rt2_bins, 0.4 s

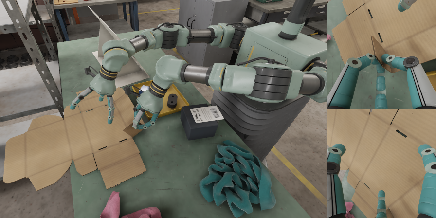R 776 -195 934, 49 -1 -87, -87 3 -49, 142, tips 0 -81 147, 70 42 146, -71 41 147. L 663 -43 925, 52 1 -85, 2 -100 0, 0, tips 0 9 144, 5 -5 142, -6 -5 142. Base. Camera 809 388 1460, -36 -61 -71, -87 49 3

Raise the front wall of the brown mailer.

0 124 153 124 127 132 137 0 128 128 128 128 128 128 128 128 128 102 145 129 129 136 137 236 128 128 128 128 128 128 128 128 128 128 128 128
